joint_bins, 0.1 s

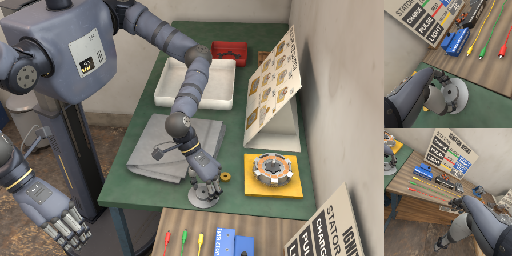R joints -4 142 -34 123 -17 3 148, 415 -447 1052, 0 0 -100, 100 0 0, 96, tips 15 -12 123, 21 106 124, 4 106 125, -13 107 122, -28 104 102. L joints 68 5 -89 80 34 -70 71, 568 -98 872, 0 0 -100, -98 22 0, 44, tips 15 -16 124, 24 -75 125, 6 -75 126, -10 -40 66, -21 -39 59. Torso joints 725. Camera 892 -688 1705, -39 65 -65, 87 49 -4

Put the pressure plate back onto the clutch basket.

128 128 128 128 128 128 128 255 128 128 128 128 128 128 128 128 128 128 128 128 128 128 128 128 128 128 128 128 128 128 76 128 123 127 128 128 128 128 129 127 128 128 127 128 128 127 128
